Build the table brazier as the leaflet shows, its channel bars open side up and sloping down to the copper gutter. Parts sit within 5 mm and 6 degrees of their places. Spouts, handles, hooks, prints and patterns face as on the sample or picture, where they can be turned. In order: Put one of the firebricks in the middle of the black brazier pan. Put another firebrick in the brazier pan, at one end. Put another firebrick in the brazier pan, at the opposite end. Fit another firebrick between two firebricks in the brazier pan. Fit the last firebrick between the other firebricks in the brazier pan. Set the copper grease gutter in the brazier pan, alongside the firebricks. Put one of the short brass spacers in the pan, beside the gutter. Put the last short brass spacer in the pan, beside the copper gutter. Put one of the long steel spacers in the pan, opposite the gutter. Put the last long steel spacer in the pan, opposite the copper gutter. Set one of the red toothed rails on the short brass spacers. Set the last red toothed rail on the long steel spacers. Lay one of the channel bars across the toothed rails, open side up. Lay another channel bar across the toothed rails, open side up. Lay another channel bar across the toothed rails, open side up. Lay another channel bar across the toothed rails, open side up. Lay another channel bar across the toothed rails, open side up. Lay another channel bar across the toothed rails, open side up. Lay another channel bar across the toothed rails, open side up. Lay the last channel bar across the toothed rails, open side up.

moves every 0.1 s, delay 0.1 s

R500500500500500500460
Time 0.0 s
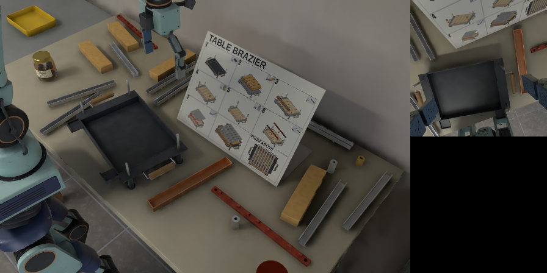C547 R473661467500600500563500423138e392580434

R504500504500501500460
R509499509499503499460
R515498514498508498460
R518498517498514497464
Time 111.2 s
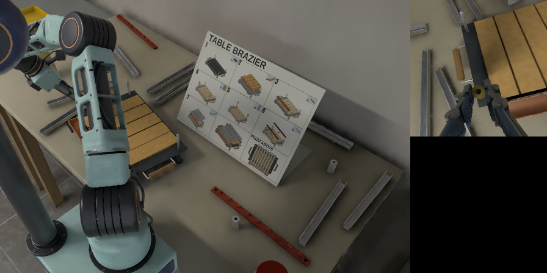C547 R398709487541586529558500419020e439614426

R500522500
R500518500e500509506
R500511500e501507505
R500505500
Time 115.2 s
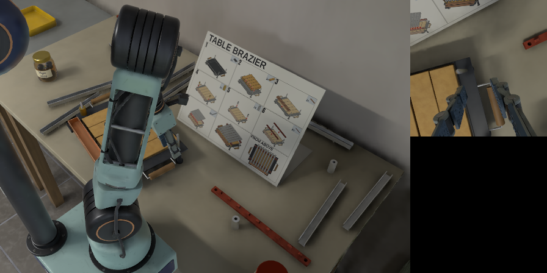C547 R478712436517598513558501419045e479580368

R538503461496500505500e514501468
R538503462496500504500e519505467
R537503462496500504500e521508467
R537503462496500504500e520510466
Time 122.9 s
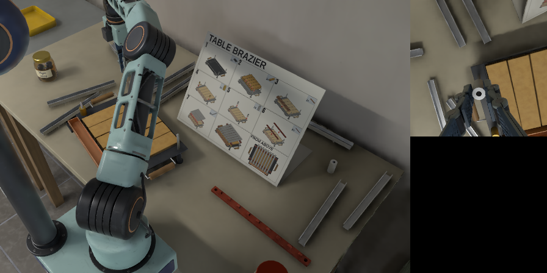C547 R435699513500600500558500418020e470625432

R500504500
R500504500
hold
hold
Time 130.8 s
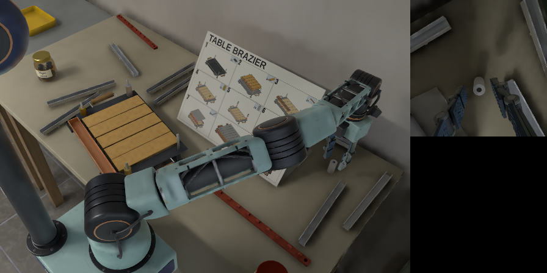C547 R602727438500600500558500419045e539645379

R500505500
R500502500
hold
R500500500501500500464
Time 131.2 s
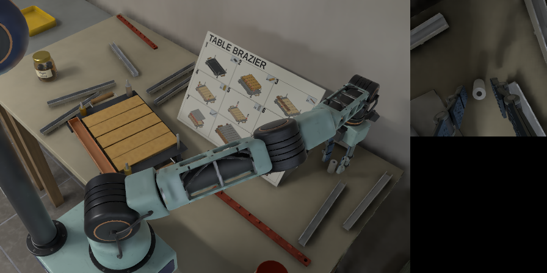C547 R602730438500600500558500419045e539646379

hold
R500499500500500500500
hold
hold
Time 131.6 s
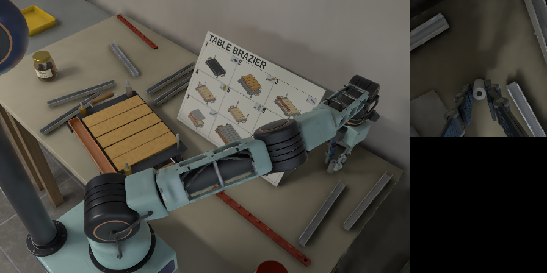C547 R602730438500600500558500419021e539646378

hold
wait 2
R500492499
R497484498
R487478493500501500500e499479481
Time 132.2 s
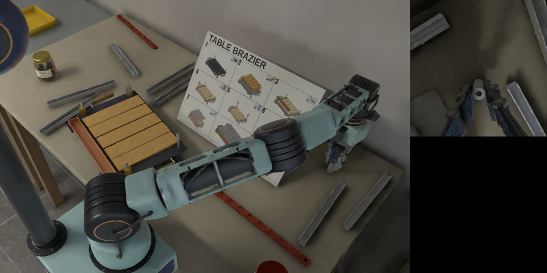C547 R602729438500600500558500419020e539645378

R474477486500502500500e498468468
R464478480500504500500e493460461
R456482477500507501500e489459461
R454487475500509502500
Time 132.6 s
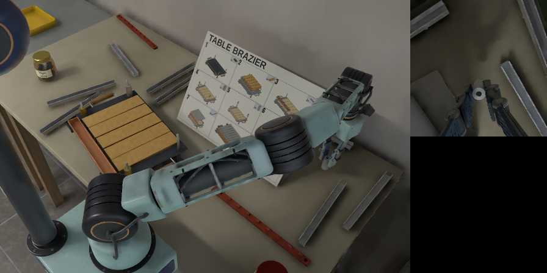C547 R592719433502600500555499417020e537632366

R452489475500510502500
R452489475500511501500
R453489477500511501500e476468475
R451489480499510502500e475470479
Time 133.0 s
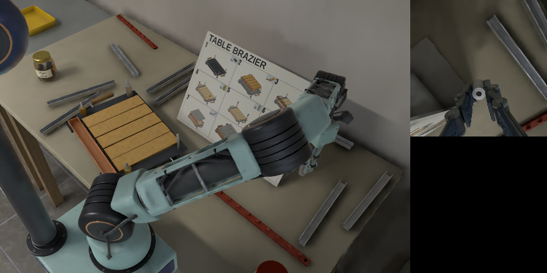C547 R572714422502600501543500410020e528614352

R451488484499510502500e473470485
R450487489500510501500e470470491
R449487494500510501500e468472495
R448487500500510501500e468474501
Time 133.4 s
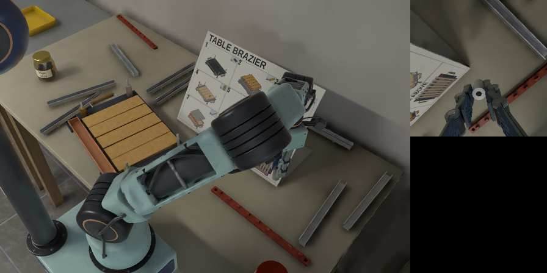C547 R550709415501600500529500404020e515600344

R448487507500510501500e469476506
R450487513500510501500e471480511
R451487517500510501500e473483514
R453488523500510501500e477487517
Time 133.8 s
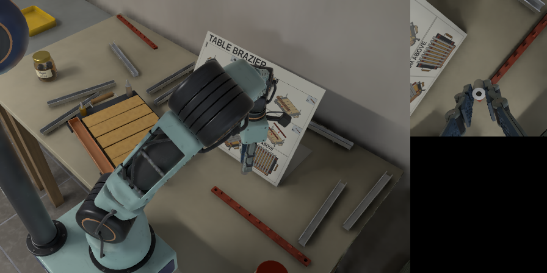C547 R528704418501600500514500401020e501589347

R455488527500510501500e481490520
R457489529500510501500e484493521
R458489530501510501500e487495521
R457489532501510501500e489496522
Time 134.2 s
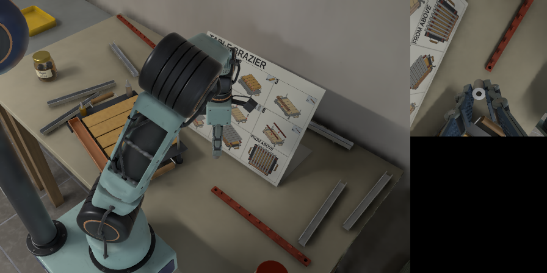C547 R508699428501600499499499400020e491584355

R458489532500509501500e491498522
R460491530500507501500e494501522
R465495526501504500500e498502520
R475501518501502500500
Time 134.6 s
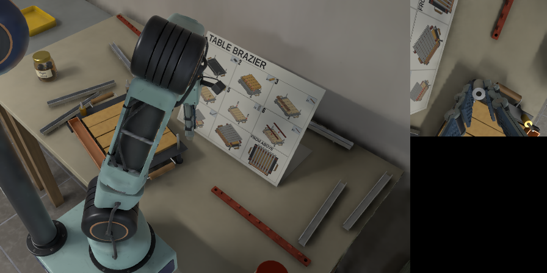C547 R489694442500600499485499401020e487583365

R486506510
R495505505
hold
hold
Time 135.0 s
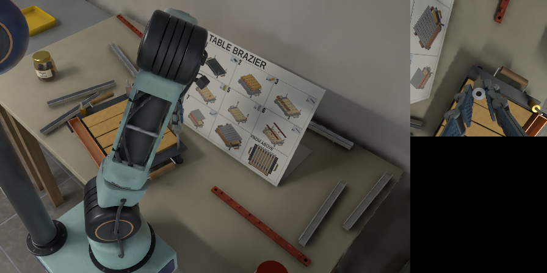C547 R482696448500600500483500401020e488584371

hold
R500501500
R500502500
R500504499
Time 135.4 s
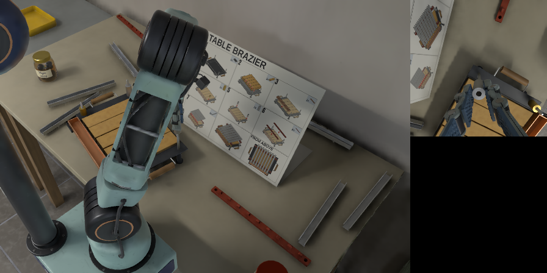C547 R482696448500600500483500401020e488584371

R500504499
R500504500
R500504500
R500505500
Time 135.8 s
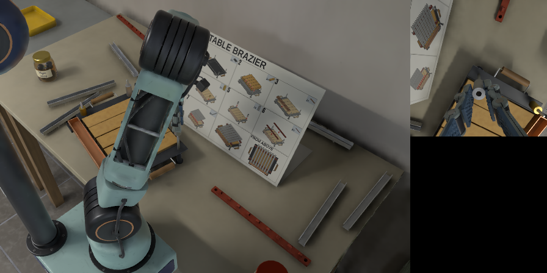C547 R482698448500600500483500401020e489584372

R500505500
R500504500
R500504500
R500503500
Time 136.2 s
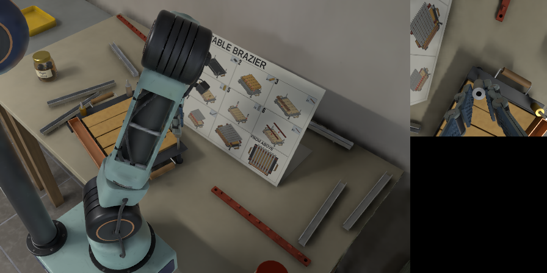C547 R482700448500600500484500401020e490585373

hold
hold
R500506500
R500513500
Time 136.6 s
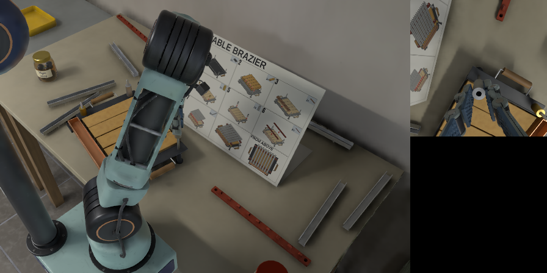C547 R482701448500600500483500401020e490585373

R500519500
R500522500e510508511
R500522499e511509511
R500521499
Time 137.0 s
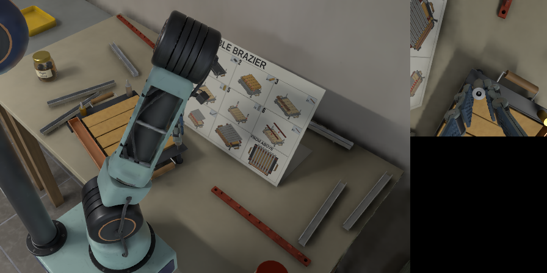C547 R482710448500600500484500401020e493588377

R500515500
R500509500
R500504500
hold
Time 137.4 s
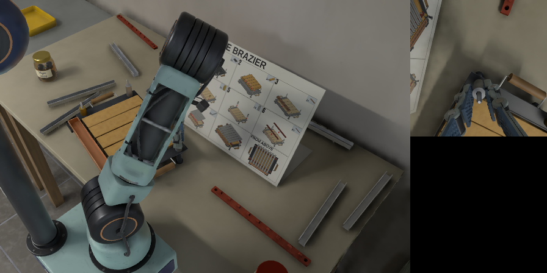C547 R482715448500600500484500401020e496590381

hold
R500501500500500500511
hold
hold
R500500500
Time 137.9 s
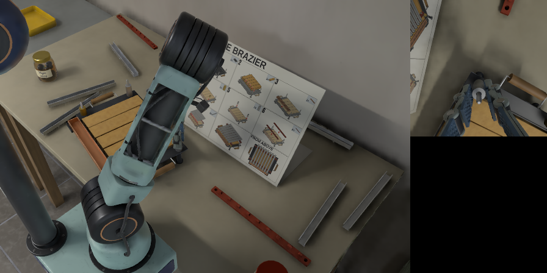C547 R482716448500600501484501401027e496590381

hold
hold
R500493500
R500485500
R500480500
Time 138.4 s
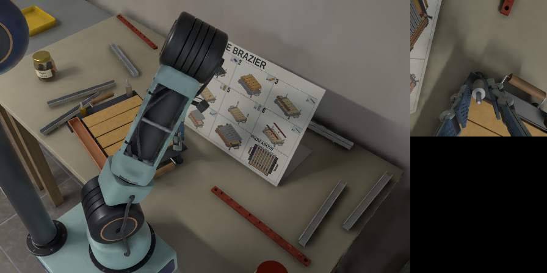C547 R482715448500600500484500401032e495590380

R500477500
R505476496e492492483
R511476490500501500512e492491479
R521486479500504500500e491491475
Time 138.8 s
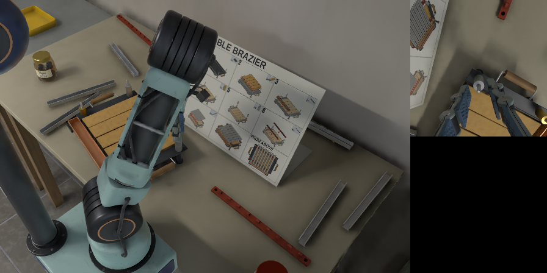C547 R483705447500600501484501401032e491586374

R530497470499507500500
R536506465499510500500
R538511463500512500500
R539515462500513500500e499498481
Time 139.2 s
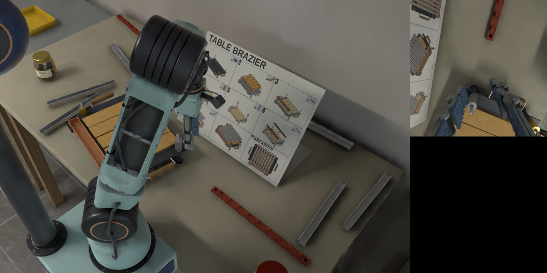C547 R494702435500600500474500403044e487582363

R538516462499513500500e505501484
R537517464499512500500e507502486
R537516465500512499500e508503487
R537516463500512499500
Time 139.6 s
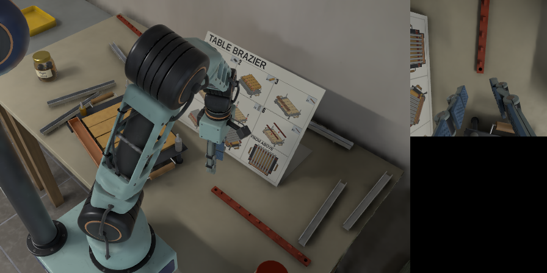C547 R511709419500600500456500410044e488582356

R537516463499513500500
R537517464499513500500
R537517465500512499500e516509486
R535518466500510499500e518511486
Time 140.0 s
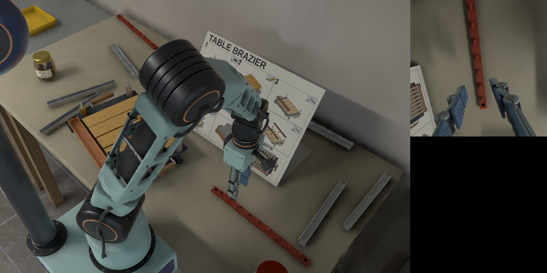C547 R527716403499600500440500420044e494585350

R531519470499508499500e519511489
R520518481499504499500
R511515490
R504509496
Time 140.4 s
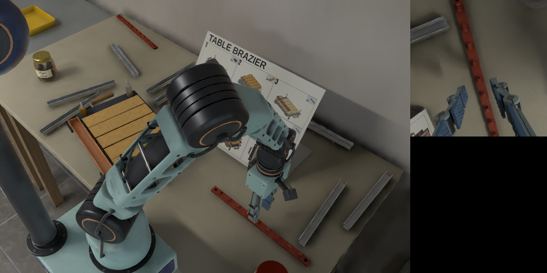C547 R540724390499600500431500428044e502590344

hold
hold
hold
R498505501
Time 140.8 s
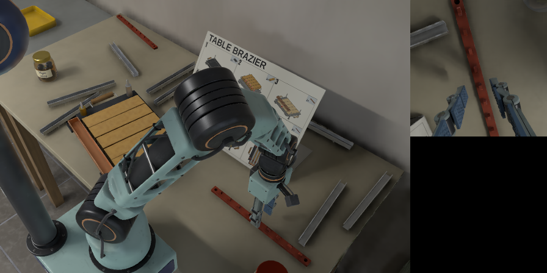C547 R541727389500600500431500428044e504591344

R496512502
R496517502
R498517501
R499514501
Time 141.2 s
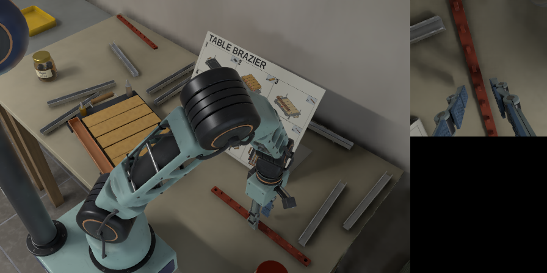C547 R540731389500600500431500428044e506593346

R499511501
R500505500
hold
hold
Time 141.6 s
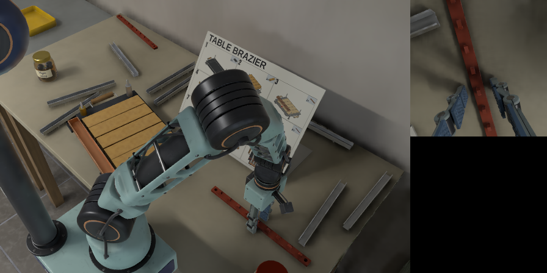C547 R539736390500600500431500428044e509595348

R500500500500500500465
hold
hold
hold
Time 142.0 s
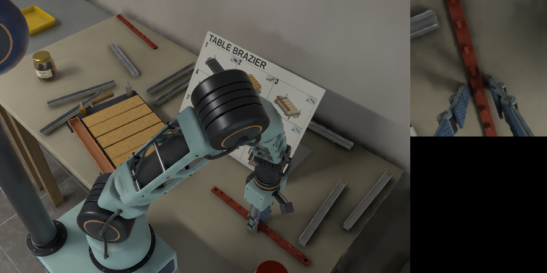C547 R539736390500600500431500428032e509595348

hold
hold
hold
hold
R500494500
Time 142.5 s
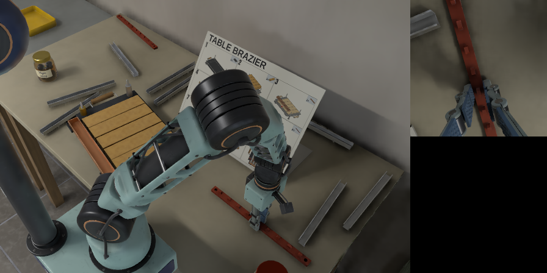C547 R539736390500600500431500428019e509595348

R501486499e491494493
R502477494500501500500e484490487
R504470487e477486484
R505467478500502500500
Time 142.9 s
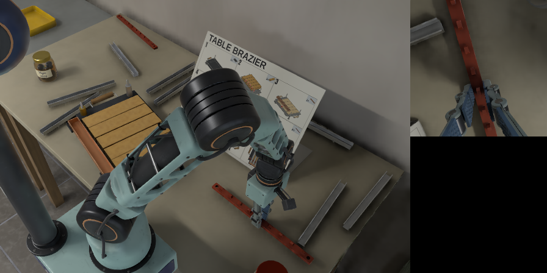C547 R540729388500600500430500428019e505592345

R507467471500503500500
R509468468500503500500
R510470467500503500500
R508474470e477492491
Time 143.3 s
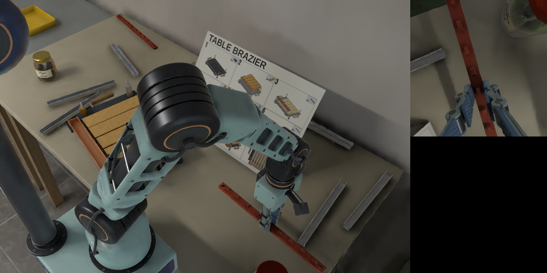C547 R543715375500600501428501431019e492585339

R507477473499502500500
R505483480
R504489488
R502494495
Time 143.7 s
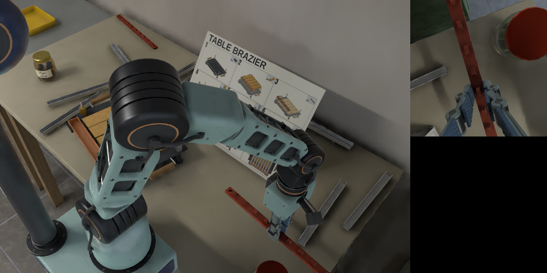C547 R546706364500600500426500433019e483582336

R501497498
hold
hold
hold
B500502500
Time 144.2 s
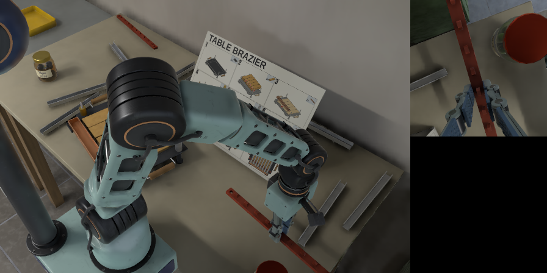C547 R546705364500600500426500433019e482582336

B500504500
B500506500
B500509500
B500511500
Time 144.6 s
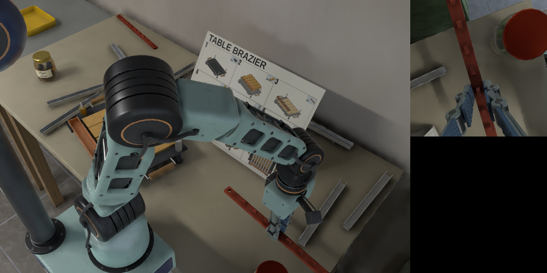C547 R545705365500600500426500433019e481582337

B500513500
B500515500
B500517500
B500519500
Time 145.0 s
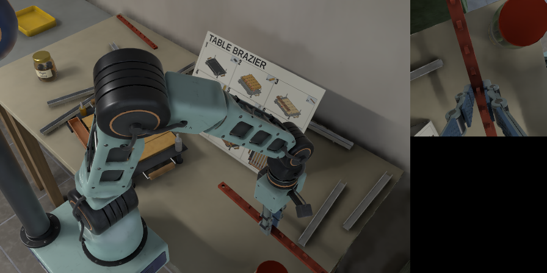C547 R540705369500600500426500433019e477582341

B500521500
B501523500
B501525500
B500527500
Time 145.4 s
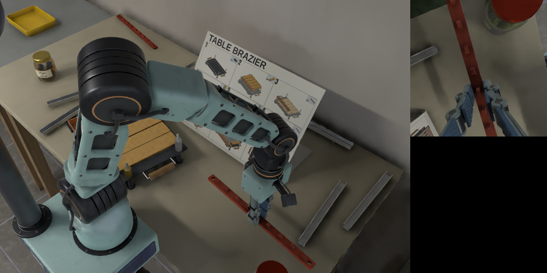C547 R533705376500600500426500433019e470582347

B500528500
B500530500
B500531500
B500533500
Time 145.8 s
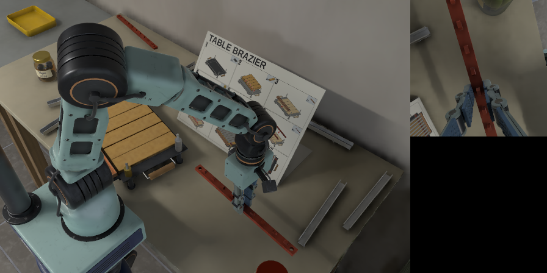C547 R524705384500600500426500433019e461582356

B500534500
B501535500
B501535501
B500537501
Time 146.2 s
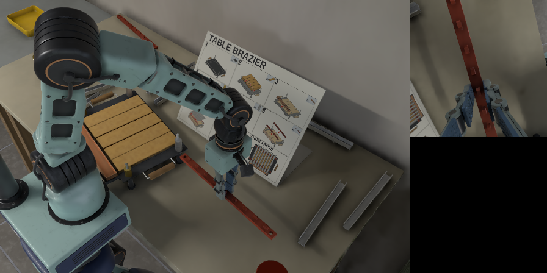C547 R513705395500600500426500433019e451582366

B500538500
B500539500
B500540500
B500539500
